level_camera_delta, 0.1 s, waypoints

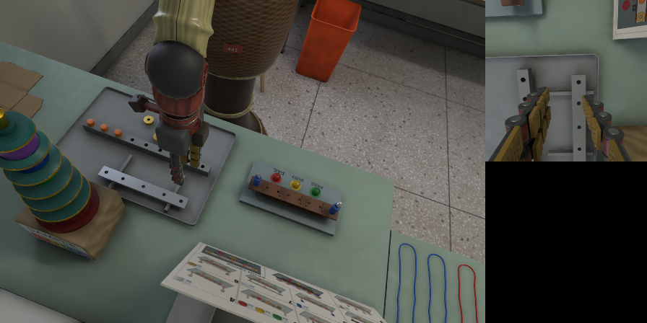R -48 596 346, 1 100 1, -33 1 -95, 41. Base. Camera 743, 11 84 53, 99 -13 0

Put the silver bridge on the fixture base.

R414537509500501501500 B501501500
